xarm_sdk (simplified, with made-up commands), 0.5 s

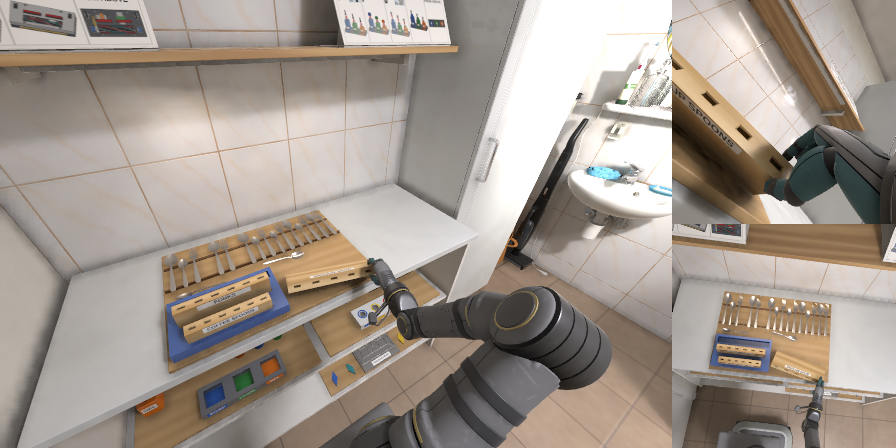R 447 -256 65, 78 -16 -60, 58 -16 80, 13, tips 13 22 104, 13 56 105, 5 38 52. Base. Head -30 35. Camera 15 114 621, 71 -41 -58, -50 -86 0
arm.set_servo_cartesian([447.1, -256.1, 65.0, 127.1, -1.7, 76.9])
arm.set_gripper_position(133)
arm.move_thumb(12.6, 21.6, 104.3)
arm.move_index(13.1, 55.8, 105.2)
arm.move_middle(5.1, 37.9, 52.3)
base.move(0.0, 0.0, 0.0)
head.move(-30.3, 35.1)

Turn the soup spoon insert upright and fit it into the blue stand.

arm.set_servo_cartesian([470.8, -261.5, 84.3, 149.2, -2.5, 76.2])
arm.set_gripper_position(0)
arm.move_thumb(17.6, 54.6, 89.3)
arm.move_index(18.7, 23.2, 88.8)
arm.move_middle(5.1, 37.9, 52.2)
base.move(-0.1, 0.1, 0.0)
